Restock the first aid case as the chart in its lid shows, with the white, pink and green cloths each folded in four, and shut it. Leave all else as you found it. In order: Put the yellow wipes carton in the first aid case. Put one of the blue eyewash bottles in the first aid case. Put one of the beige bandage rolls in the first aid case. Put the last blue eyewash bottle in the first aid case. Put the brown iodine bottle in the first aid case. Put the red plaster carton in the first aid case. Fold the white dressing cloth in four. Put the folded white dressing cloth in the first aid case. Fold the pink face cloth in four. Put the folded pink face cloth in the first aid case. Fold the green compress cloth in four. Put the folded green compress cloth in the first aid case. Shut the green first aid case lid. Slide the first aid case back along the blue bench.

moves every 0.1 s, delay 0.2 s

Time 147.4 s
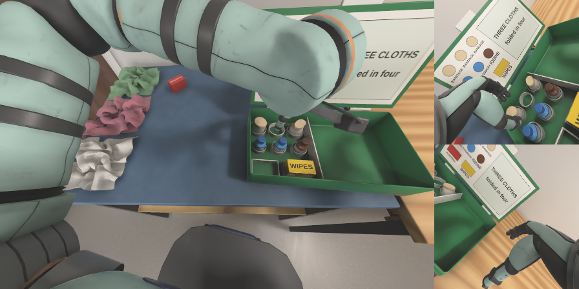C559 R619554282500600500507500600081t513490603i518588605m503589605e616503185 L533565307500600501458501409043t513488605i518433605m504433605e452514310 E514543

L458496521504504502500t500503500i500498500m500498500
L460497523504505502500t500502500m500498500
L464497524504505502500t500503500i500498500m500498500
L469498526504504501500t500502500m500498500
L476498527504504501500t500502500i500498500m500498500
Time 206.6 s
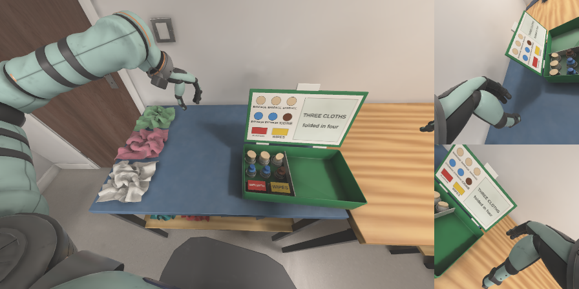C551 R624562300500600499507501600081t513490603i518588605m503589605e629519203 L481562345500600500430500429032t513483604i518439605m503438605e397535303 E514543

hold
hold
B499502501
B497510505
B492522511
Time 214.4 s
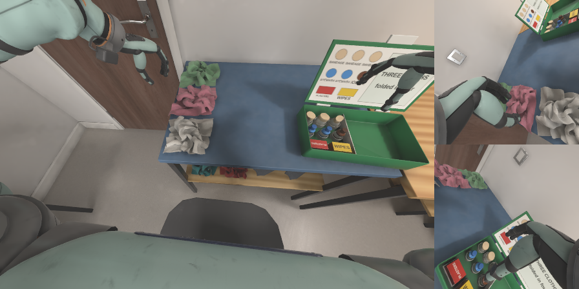C562 R595564319500600500486500599076t513497605i518584606m503587605e634523231 L461565338500600500436500423032t513483604i518439605m503438605e383533285 E506554

R452515497500493501500t500502500i500496500m500495500 L492517486499505500500
R452515496500493500500t500505500i500495500m500495500 L493517487499505500500
R451515496500494500500t500504500m500495500 L493517487500505500500
R451515496500494501500t500506500i500497500m500495500 L494517487500504500500m500499500
R451515497500492501500t500503500i500497500m500495500 L495518488500504500500
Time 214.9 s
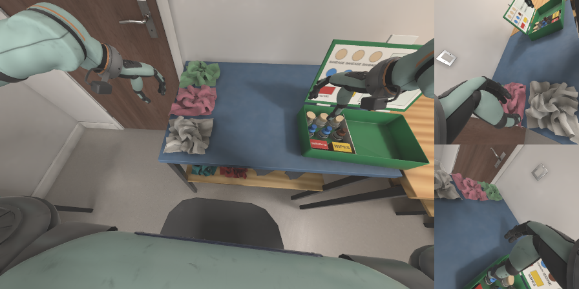C562 R568572317501600500474500596063t513501605i518577606m503577605e634540252 L457575331500600500429500429033t513484604i518438605m503438605e378534276 E506554

R452515497500491501500t500503500i500497500m500495500 L495518488500505500500
R452515497500491500500t500503500i500497500m500495500 L496518489500504500500
R452515497501492500500i500497500m500495500 L497518489
R452516497501492501500t500503500i500496500m500497500 L497518489500501500500
R452517497500491501500t500503500i500496500m500497500e462525529 L497519489
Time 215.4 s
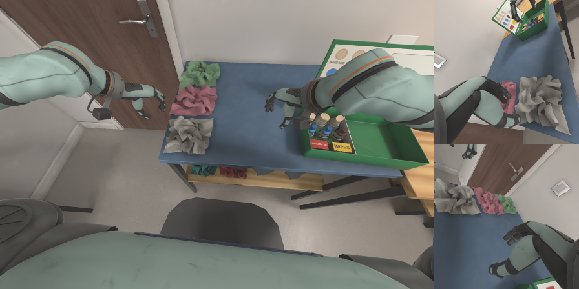C562 R541582316500600500460501592051t513507605i518572606m504569605e621551276 L454585325500600500424500435034t513484604i518438605m503437605e375534270 E506554

R453517497500491501500t500503500i500496500e460525525 L498519489
R454518497500491501500t500504500i500495500m500497500e461523520 L498520490
R456520497500491501500t500504500i500495500e462523515 L498520490
R457522497501492500500t500504500e462523511 L499520491
R459525496501495500500m500498500e463524507 L499520491
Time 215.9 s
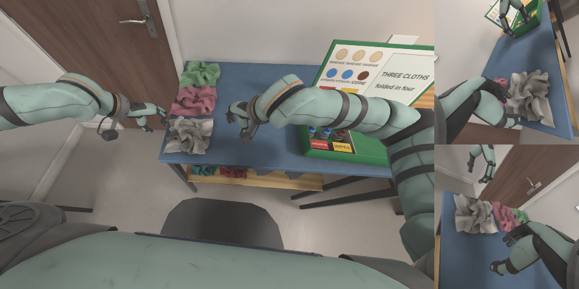C562 R515592315500600500445500584042t513511605i518566606m504565605e600563292 L453597320500600500423500436034t513484604i518438605m503437605e374536268 E506554

R462526496500498501500t500504499i500496499 L499519491
R469525496t500501500i500500499m500500499 L500517493
R476523496m500501500 L500514494
R484518497i500502500m500501500 L500510495
R490512498 L501506497500500500500
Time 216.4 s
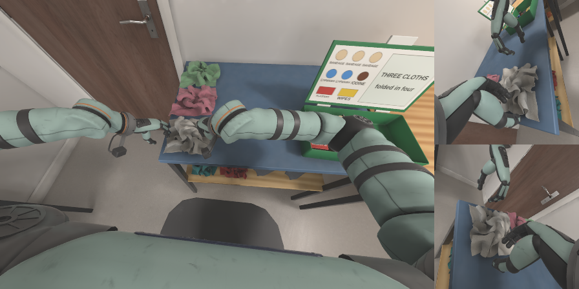C562 R493606314501600500439501579033t513516604i518561605m504562605e581575296 L452609316500600500423500436034t513484604i518438605m503437605e373542267 E506554

R495505499 L501502498
R499500499
hold
hold
hold
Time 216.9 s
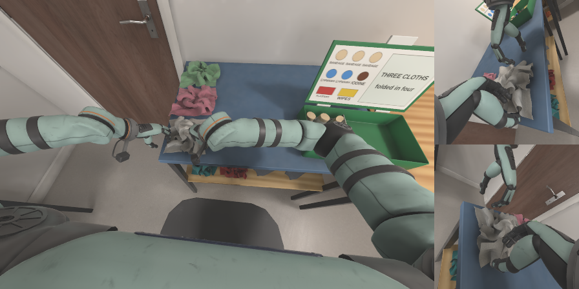C562 R487612313500600500439500579035t513515605i518563605m504563605e575579295 L452612315500600500423500436034t513484604i518438605m503437605e373544266 E506554

hold
R502499499
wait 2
R501498499
hold
Rt500502500i500498500m500499500 Lt500499500
R501501497500499500500t500505499 L501500497500501500500i500501500m500501500
R502503495500497500500t500503500m500498500 L501501494500503500500t500498500i500502500m500503500
R502506493500496500500t500503499m500499500 L500504492500505500500t500496500m500501500
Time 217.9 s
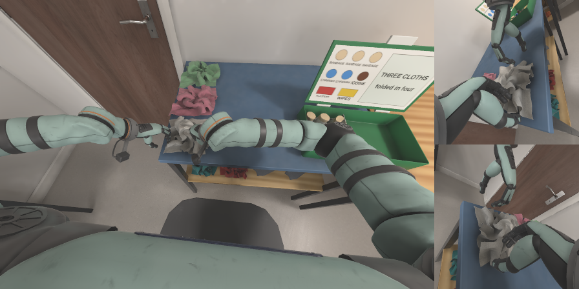C562 R487612313500600500439500579035t513516605i518563605m504563605e576579295 L452612315500600500423500436034t513484604i518438605m503437605e373544266 E506554

R502508492500495500500t500504500i500499500m500499500 L500506492500506500500t500498500i500502500m500502500
R502510494501495500500t500503500i500496500m500495500 L501509494500507500500
R501512496501495500500t500503500 L502511495500507500500t500495499i500504499m500503499
R501513499500496500500i500496500m500495500 L502513497500507500500t500497500i500503500m500504500
R501513501500497500500i500500501m500500499 L502514499500506500500t500497500m500501500
